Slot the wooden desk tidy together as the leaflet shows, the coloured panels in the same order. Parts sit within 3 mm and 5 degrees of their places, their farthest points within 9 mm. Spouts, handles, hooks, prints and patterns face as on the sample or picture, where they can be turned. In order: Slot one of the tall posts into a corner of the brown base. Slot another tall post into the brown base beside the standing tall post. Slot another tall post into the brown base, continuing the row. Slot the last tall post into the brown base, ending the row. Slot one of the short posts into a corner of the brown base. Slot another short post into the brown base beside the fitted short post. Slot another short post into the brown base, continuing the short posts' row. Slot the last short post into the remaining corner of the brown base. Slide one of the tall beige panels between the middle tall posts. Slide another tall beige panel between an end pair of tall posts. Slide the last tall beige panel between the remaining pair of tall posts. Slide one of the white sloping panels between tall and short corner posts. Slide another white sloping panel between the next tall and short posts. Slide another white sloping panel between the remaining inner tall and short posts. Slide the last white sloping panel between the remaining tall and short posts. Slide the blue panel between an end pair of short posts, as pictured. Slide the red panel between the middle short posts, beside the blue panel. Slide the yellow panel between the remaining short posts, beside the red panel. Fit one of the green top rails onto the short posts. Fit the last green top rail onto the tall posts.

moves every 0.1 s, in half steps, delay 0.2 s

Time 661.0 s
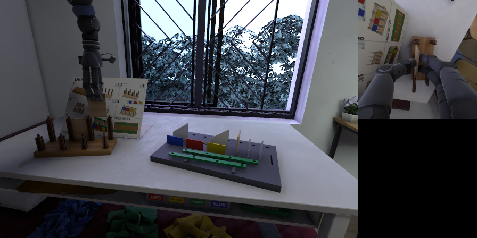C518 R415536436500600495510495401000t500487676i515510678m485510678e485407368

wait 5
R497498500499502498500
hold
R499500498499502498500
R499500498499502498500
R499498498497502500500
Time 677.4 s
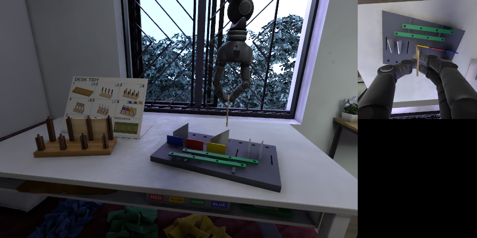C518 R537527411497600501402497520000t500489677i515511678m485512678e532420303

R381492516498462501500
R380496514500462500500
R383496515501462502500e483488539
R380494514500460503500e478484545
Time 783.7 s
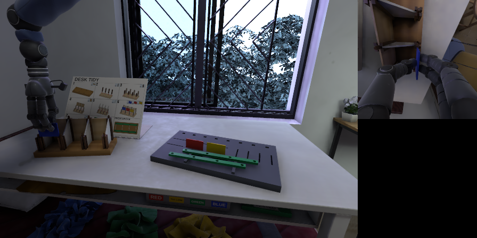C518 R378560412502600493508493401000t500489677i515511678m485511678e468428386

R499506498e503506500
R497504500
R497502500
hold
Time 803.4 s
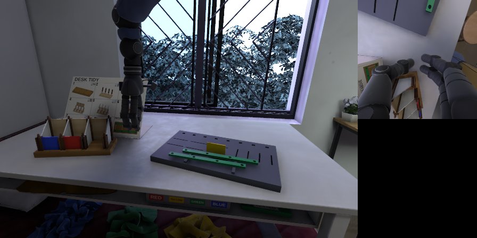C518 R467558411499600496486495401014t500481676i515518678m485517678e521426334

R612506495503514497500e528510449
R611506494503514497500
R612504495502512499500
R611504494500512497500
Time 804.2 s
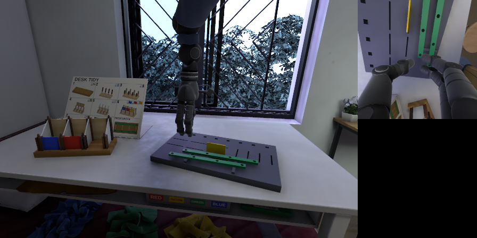C518 R515561410498600497468496405014t500481676i515518678m485517678e530430315

R583512494500510497500
R564516495500508497500
R541514499e504530499
R523512499502502499500e506534495
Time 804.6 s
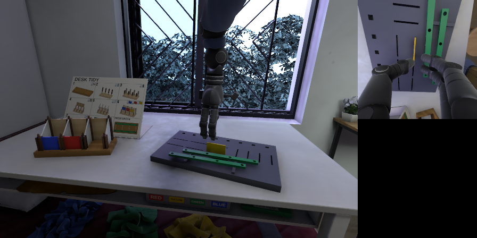C518 R532565409499600497462497407014t500481676i515518678m485517678e532433312

R506508498e503524500
Re501514502
R497498500
hold
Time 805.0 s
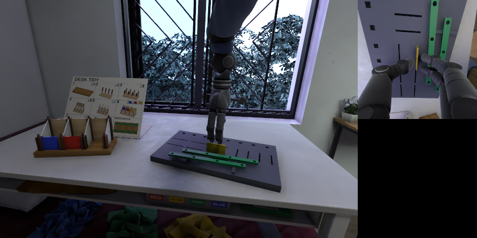C518 R534567409499600498462498408014t500481676i515518678m485517678e533437310

hold
R497504497500500497500
R497514497
R497526497
R499532498
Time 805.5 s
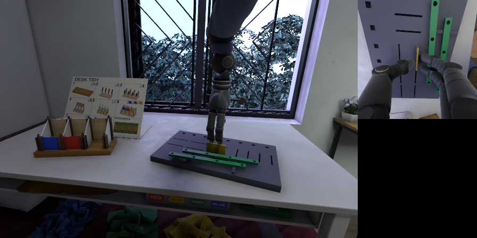C518 R534568409500600498462498408014t500481676i515518678m485517678e533438311

R497526500
R496516498
R496504498
hold
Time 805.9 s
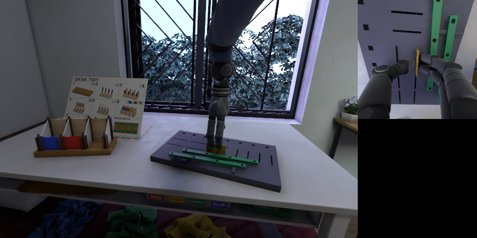C518 R534575409500600498462498408014t500481676i515518678m485517678e533441312

hold
Rt500504500i500495500m500496500
hold
hold
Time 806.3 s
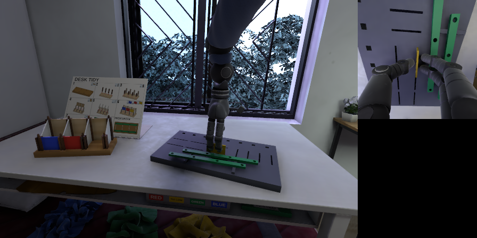C518 R534575409500600498462498408014t500481676i515518678m485517678e533441312

Rt500504500i500495500m500496500
Rt500504500i500495500m500496500
Ri500495500
Rt500499500i500498500m500496500
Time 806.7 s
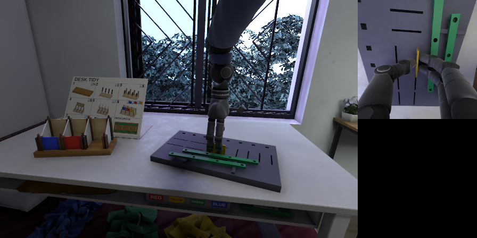C518 R534575409500600498462498408003t500487676i515512678m485512678e533441312

Rt500501499m500499499
Rt500505498i500497498m500498499
hold
R497492500
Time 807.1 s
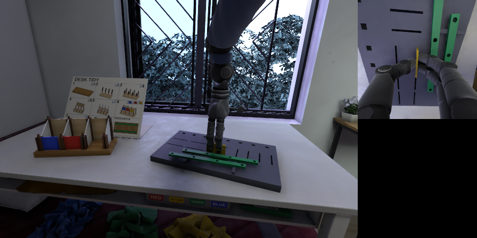C518 R534575409500600498462498408002t500486676i515511678m485511678e533441312

R497482500i500497499m500498499
R496468498
R493456498
R477452501500498500500
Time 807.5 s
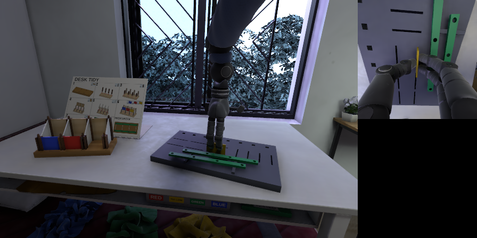C518 R534573409500600498462498408001t500488676i515511678m485511678e533440311

R452454502500494500500e495478507
R422460504500490500500
R402466506500488500500
R390470508498488501500
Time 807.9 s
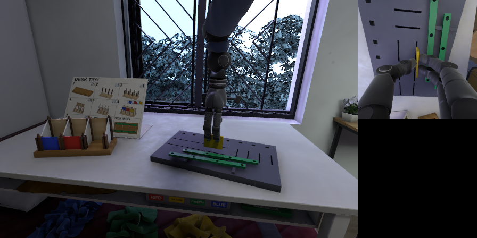C518 R525563410500600498465499406001t500488676i515511678m485511678e533435310

R386476506497488500500e486488533
R383478506498486501500e483486539
R385478505498486501500e482488540
R386478506498486501500e482488540
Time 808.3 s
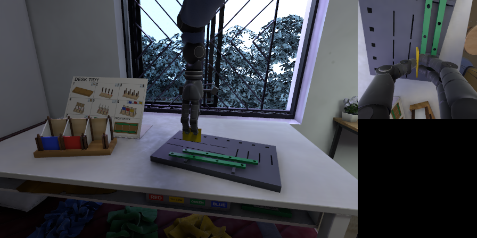C518 R505559411501600498473498404001t500488676i515511678m485511678e530432316

R386478506498486501500
R386478506498486501500
R386480506498486501500
R386480506500486503500e471490552
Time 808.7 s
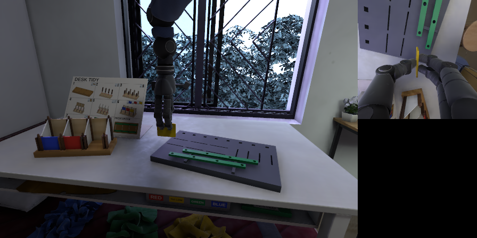C518 R481555412501600497483498401001t500488676i515511678m485511678e525429326

R386478506500488503500e465486557
R386476506498488501500e463488558
R386478506498486501500e460492561
R386482506500486500500e456492562
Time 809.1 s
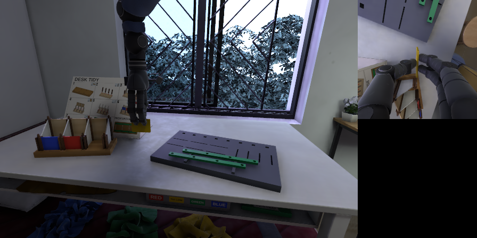C518 R455550414501600497494497400001t500488676i515511678m485511678e518426338

R385482505501486502500e452494563
R390488505498486501500e453500562
R400494504498488501500e451500559
R416506504498490501500
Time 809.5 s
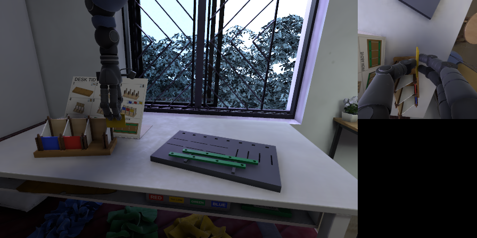C518 R434548415502600497503497400001t500488676i515511678m485511678e507424352

R436516503
R460522500501496502500
R480520499
R493512498
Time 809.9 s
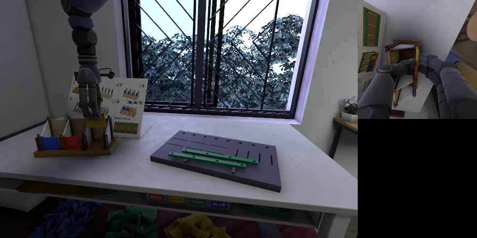C518 R418551416502600496509496401001t500488676i515511678m485511678e499426361

hold
hold
hold
hold
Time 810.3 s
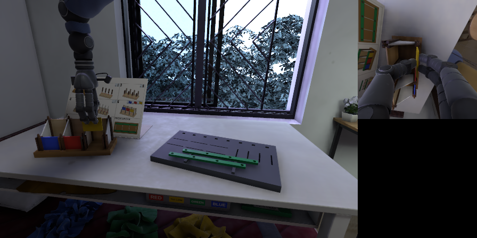C518 R417553416501600497510497401001t500488676i515511678m485511678e499427362

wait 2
R497502500497502500500
R497506500
R497510500497502500500
R497512497497502500500
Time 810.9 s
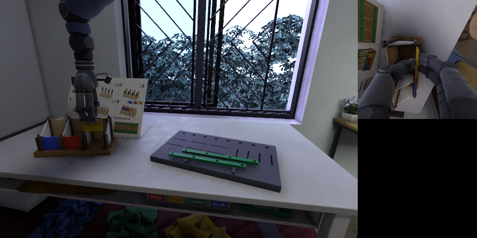C518 R417554416501600496509496400001t500488676i515511678m485511678e499428362

R497512497499502498500
R499510498
R497504500
hold
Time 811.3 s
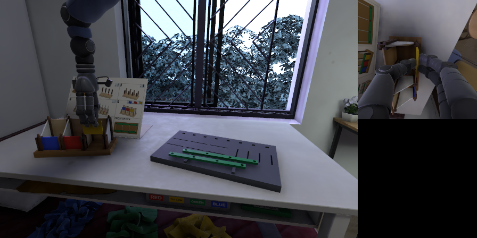C518 R417557416501600494507494400001t500488676i515511678m485511678e498430363

hold
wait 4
R499500498
R497502497501500502500
R497502497
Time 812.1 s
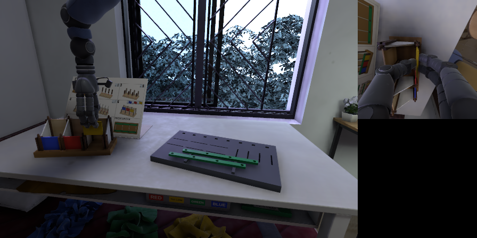C518 R417557416501600495508494400001t500488676i515511678m485511678e498430364

R499504498
R497506500
R497508500
R497506500
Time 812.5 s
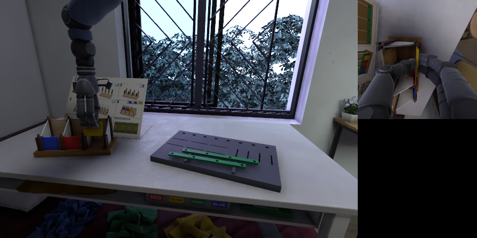C518 R417559416501600495508495400001t500488676i515511678m485511678e499431363

R496504498
R496502498
hold
R499498498
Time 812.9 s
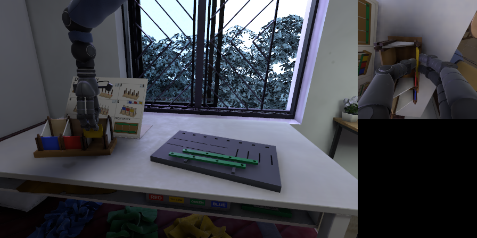C518 R417560416501600495508495400001t500488676i515511678m485511678e499432364

hold
hold
R497506500
R497516500e498510504
R497532500499500498500e495518510
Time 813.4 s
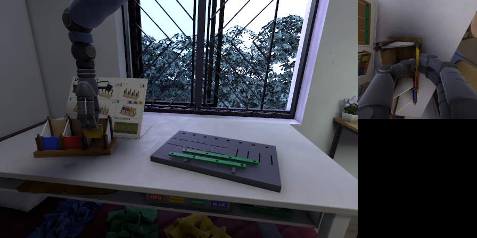C518 R417560416501600495508495400001t500488676i515511678m485511678e499432364

R497538500e494526511
R497538497e498530507
R499528498e498522504
R499520498
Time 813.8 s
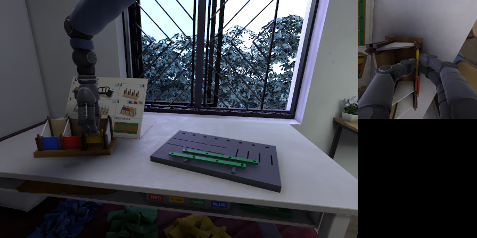C518 R417567416501600494508494400001t500488676i515511678m485511678e497437366

R497512500
R497504500
hold
R497500497500498500500
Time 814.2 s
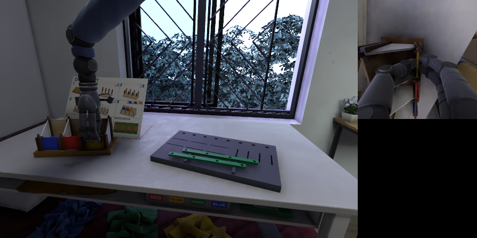C518 R417571416501600494508494400000t500488676i515511678m485511678e497439366

hold
hold
Rt500502499i500497499
R497498500t500501500i500499500m500499500
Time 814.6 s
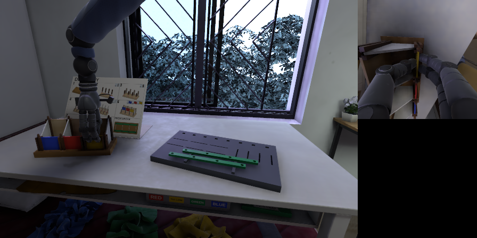C518 R417572416501600494508494401000t500488676i515511678m485511677e497439366

Rt500499500i500501500m500501500
Rt500498500i500502500m500502500
Rt500496500i500504500m500504500
Rt500496500i500505500m500505500
R499496498t500496500i500505500
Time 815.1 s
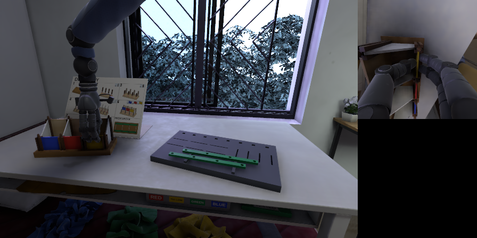C518 R417572416501600494508494401005t500486676i515513678m485513678e497439366

Rt500497500
Ri500502500m500502500
hold
Rt500499500
hold
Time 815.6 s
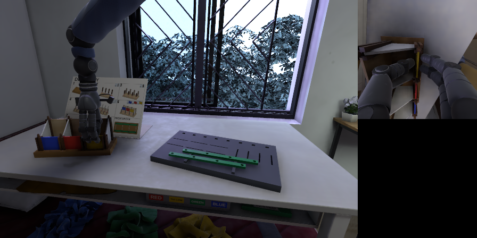C518 R417572416501600494508494401014t500481676i515518678m485518678e497439366

R497494500
R499486498
R500474497t500495500i500505500m500504500
R506456498500502500500
R516438494i500504500
R542432487502504499500
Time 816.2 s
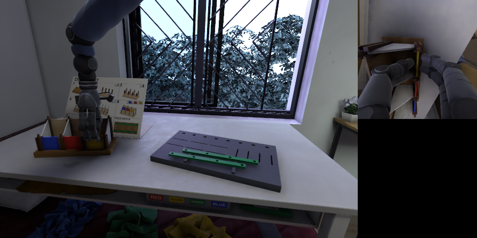C518 R418568416501600494508494400018t500479676i515520678m485520678e498436365

R569438482502508499500e550460438
R591460476500510500500e562476425
R600482474500510500500e564494421
R607502473502512499500e562510419
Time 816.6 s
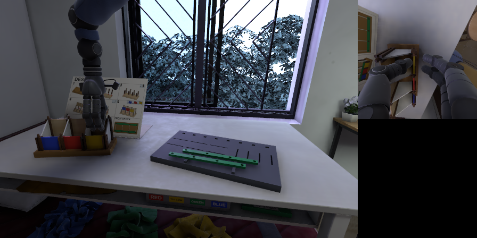C518 R431555412501600496503496400024t500476676i515522678m485522678e508428353

R607512473502512499500e558512420
R607516473502512499500e555512417
R604516473502512499500e551516418
R601514473503512497500e547518420
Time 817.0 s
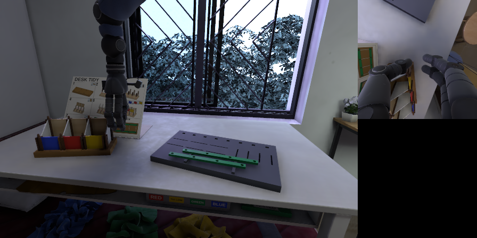C518 R452556408500600496496496400024t500476676i515522678m485522678e520429335

R604514473503512497500e542514421
R605518472502512499500
R604516473502510499500
R605516472502510499500
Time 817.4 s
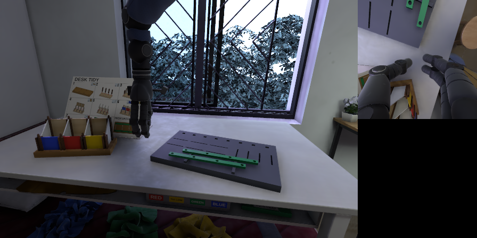C518 R474560403500600498487498401024t500476676i515522678m485522678e529432319

R605516472503512497500e524514434
R605518472503512497500
R600516474503512497500
R592518475502510499500
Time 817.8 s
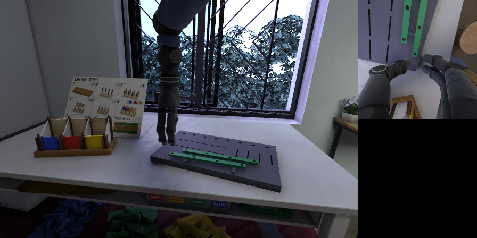C518 R499565397500600500478500402024t500476676i515522678m485522678e535436304

R582518479502510499500
R566518482502508499500e508512472
R546518486
R527514492502502496500
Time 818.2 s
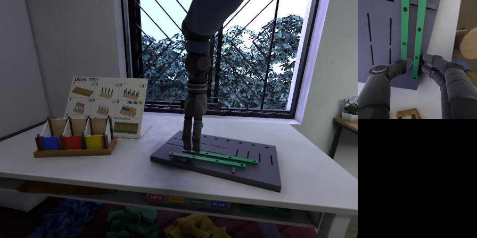C518 R516569393500600501472501404024t500476676i515522678m485522678e538439294

R512512495
R503504497502502499500
hold
hold
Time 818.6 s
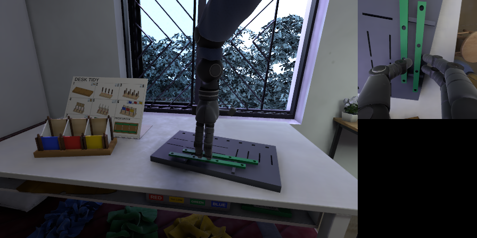C518 R522573391501600501470502405024t500476676i515522678m485522678e538440293

hold
hold
R497504497
R496510493498500501500
R494512490
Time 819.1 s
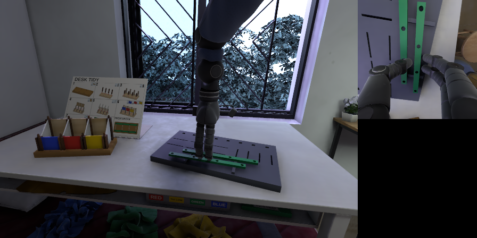C518 R522573391501600502470502405024t500476676i515522678m485522678e538441292

R494510490
R494504487
R494498484
R493496485
